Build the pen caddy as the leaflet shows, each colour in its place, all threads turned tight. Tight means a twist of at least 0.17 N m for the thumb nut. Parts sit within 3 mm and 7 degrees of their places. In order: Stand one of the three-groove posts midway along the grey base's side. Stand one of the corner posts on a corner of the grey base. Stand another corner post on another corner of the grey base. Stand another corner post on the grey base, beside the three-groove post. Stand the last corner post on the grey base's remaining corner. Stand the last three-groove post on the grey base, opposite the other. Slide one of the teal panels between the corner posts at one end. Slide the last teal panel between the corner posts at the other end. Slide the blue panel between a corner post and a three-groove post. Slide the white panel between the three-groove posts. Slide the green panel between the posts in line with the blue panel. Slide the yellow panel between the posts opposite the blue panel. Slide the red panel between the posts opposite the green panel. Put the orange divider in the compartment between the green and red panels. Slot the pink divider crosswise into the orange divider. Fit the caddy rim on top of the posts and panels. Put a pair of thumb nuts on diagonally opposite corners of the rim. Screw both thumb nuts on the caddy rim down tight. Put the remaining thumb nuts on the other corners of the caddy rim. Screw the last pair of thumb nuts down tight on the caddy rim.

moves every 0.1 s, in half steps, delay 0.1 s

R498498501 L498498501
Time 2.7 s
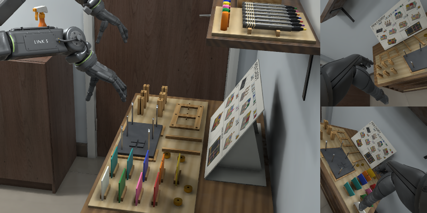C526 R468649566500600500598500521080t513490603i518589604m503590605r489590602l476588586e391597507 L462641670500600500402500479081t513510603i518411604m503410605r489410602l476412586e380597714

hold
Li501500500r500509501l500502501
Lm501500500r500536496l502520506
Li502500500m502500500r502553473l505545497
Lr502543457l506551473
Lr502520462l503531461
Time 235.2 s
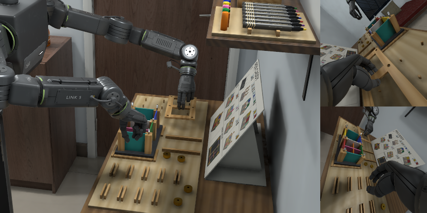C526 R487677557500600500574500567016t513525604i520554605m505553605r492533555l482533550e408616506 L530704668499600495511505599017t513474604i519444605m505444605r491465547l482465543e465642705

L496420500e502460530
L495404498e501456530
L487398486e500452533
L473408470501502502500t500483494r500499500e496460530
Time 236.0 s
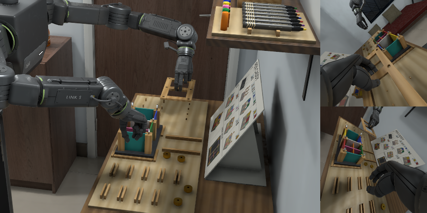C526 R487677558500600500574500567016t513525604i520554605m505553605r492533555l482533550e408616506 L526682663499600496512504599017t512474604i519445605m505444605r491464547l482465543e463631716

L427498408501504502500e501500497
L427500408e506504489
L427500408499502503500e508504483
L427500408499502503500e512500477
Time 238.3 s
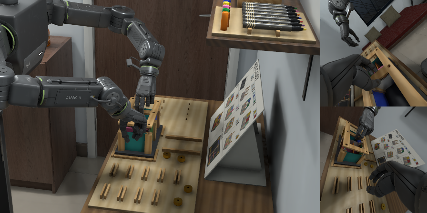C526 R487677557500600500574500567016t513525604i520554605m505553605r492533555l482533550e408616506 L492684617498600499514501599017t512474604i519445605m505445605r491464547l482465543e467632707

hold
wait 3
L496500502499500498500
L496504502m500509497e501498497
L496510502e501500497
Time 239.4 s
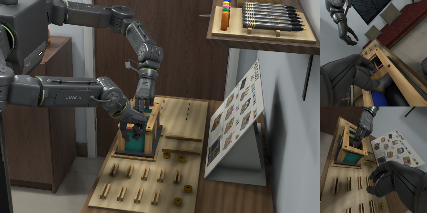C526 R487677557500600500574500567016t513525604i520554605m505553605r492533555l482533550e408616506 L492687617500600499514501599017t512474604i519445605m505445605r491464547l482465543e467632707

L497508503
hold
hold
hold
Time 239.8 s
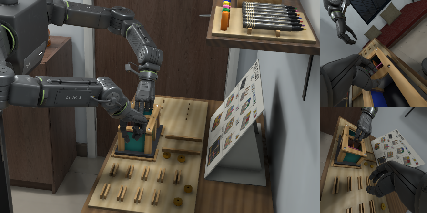C526 R487677557500600500574500567016t513525604i520554605m505553605r492533555l482533550e408616506 L492688617500600499514501599017t512474604i519445605m505445605r491464547l482465543e467633707

L498506501
L498512501498500501500t502486496i499508498m500507498
L498514501t501495499i500503499m500502499
Lt500501500i500499500m500499500
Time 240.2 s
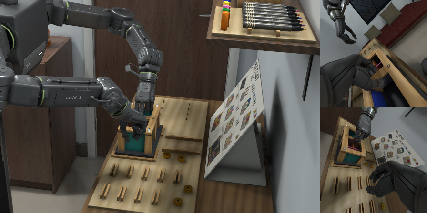C526 R487677557500600500574500567016t513525604i520554605m505553605r492533555l482533550e408616506 L492690617500600499514501599017t512475604i519445605m505444605r491464547l482465543e467634706

L498504501t500501500
Lt500503500i500497500m500497500
Lt500503500i500497500m500497500
Lt500507500i500494500m500494500r500501501l500500501
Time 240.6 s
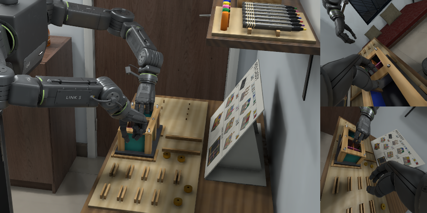C526 R487677557500600500574500567016t513525604i520554605m505553605r492533555l482533550e408616506 L492691617500600498514502599021t512477604i519443605m505443605r491464547l482465543e467635706

Lt500507500r500500503l500502502
Lr500502505l500502504
Lr500501503l500501503
R510498493500504500500t500493500i500507500m500507500 L498484501r500502503
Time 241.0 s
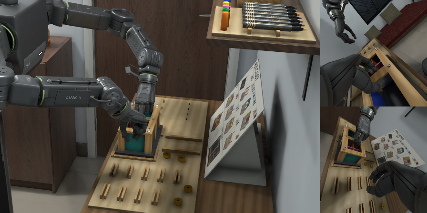C526 R487677557500600500574500567016t513525604i520554605m505553605r492533555l482533550e408616506 L492691616500600498514502599033t512484604i519438605m505437605r491465551l482467546e467635706

R529500476500514500500t500491500i500509500m500510500 L498460501r500501503l500500501
R556504455500526500500m500508500 L514444487500498500500l500500501
R582506434500536500500 L537442461501492502500l500500501
R602508419500544500500 L562454433503486501500r500500502l501500501e526472416
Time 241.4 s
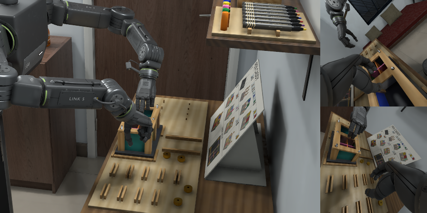C526 R493678553500600500580500560033t513517604i520562605m505562605r492533555l482533550e409616506 L493685615500600498513502599034t512484604i519437605m505437605r491466554l482467548e467633706

R611510410500548500500 L580474411502482499500l501500501
R612522408499552498500e572506538 L587500401501480497500r500500501l501500501
R605540413499554498500e577514544 L584530405501478497500l500500502
R588568427497546499500 L569564420501482497500
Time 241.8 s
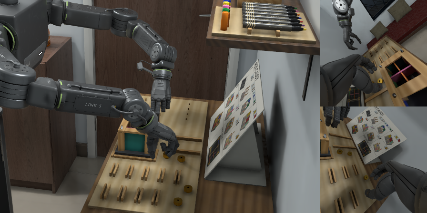C526 R511681538499600501593501537034t512516604i520563605m505563605r492533555l482533550e419617511 L506682601499600500503500600034t512484604i519437605m505437605r492466556l482467549e471630691

R564596447497530499500 L550594445501488497500l500500501
R541606468 L529604467
R519598485 L513594485
R505572496 L503568497
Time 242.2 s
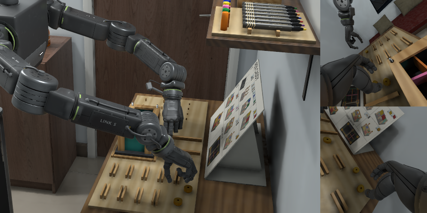C526 R521693530499600501598501522034t512516604i520563605m505563605r492533555l482533550e429624518 L515694592499600500497500600034t512484604i519437605m505437605r492466556l482467550e470637672

R498540501 L496538502
hold
L497504503
R497500503499500498500
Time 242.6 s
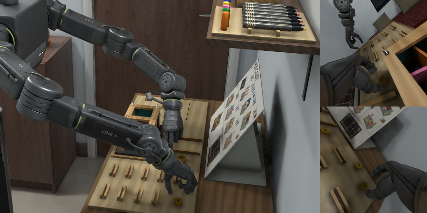C526 R522703529499600500598500521034t512516604i520563605m505563605r492533555l482533550e431630520 L515702591500600500497500600034t512484604i519437605m505437605r492466556l482467550e468642668

hold
hold
R497516503 L496518502
R497534503t500502500i500498500m500498500 L495536502t500498500i500502500m500503500
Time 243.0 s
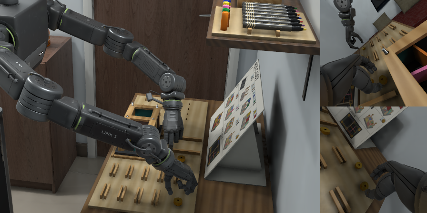C526 R522703529500600500598500521034t512516604i520563605m505563605r492533555l482533550e431630520 L515703591500600500497500600034t512484604i519437605m505437605r492466556l482467550e468642668

R497546503t500508500i500492500m500492500 L495548502t500492500i500508500m500508500
R499546503t500501500i500498500m500499500 L497546503t500499500i500501500m500501500
R497534503t501506499i500497499m500498499r500501499l500500499 L497532503t501493499i500503500m500503499r500500499l500500499
Rt500502500i500497500m500496500r500501500l501500500 L496516502t500498500i500503500m500504500r500499500l501500500
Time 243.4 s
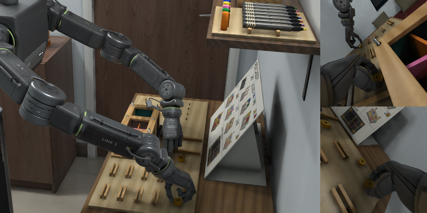C526 R523709529500600500598500521025t513521604i520558605m505558605r492533555l482533550e432634522 L515709591500600500497500600025t512480604i520442605m505442605r492466556l482467550e466646665

Rm500496500 Lt500497500r500499500
Rt500497501i500497501m500496501r500500501 Lt500503500i500505500m500504500r500500501
Rt500501500i500499500m499500500 Lt501497499i500501499m500500499r500501500
Rt501508498i500497499m500497499r500500499l500500499 Lt501489498i500503499m500502499r500500498l500500498
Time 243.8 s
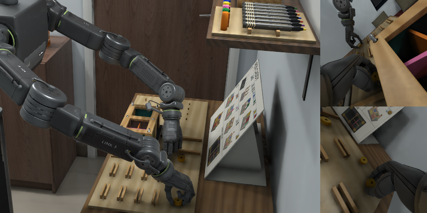C526 R522712529500600500598500521022t513520604i520556606m505555605r492534555l483533550e432636523 L515712591500600500497500600022t512480604i520445605m505446605r492466556l483467550e465647663

R497484503t501514497i499494498m500495498r500500497l500500498 L497484503t502482495i499505498m500505497
R497456503t501515496i499493498m500494498e501468493 L497458503t501485496r500500497l500500498e510474517
R497418503t501515496i499491497m500492497r500500498l500500498 L495424504t501486496i499508498m500508497l500500498e521456532
R497382503i499490497r500500498l501500498 L494394507i499509498r500500498e527442540
